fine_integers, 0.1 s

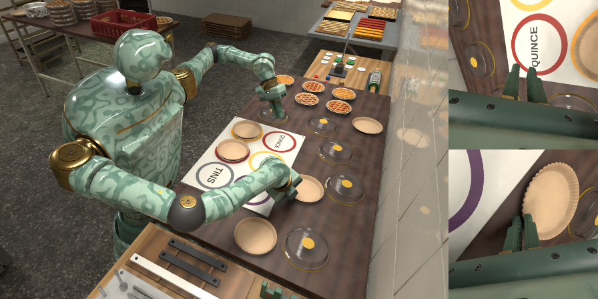R 583 143 18, 25 45 -86, 42 75 51, 6. L 423 436 124, 47 -17 -87, -82 30 -50, 13. Base. Camera 666 -533 790, -34 67 -66, 89 46 0
58341,14278,1819,7373,28144,7796,608,42334,43553,12362,-15971,22771,-6044,1346,0,0,0

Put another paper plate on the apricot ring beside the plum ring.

58392,14302,1789,7370,28127,7814,579,42349,43559,12355,-15977,22763,-6045,1346,23,-10,4
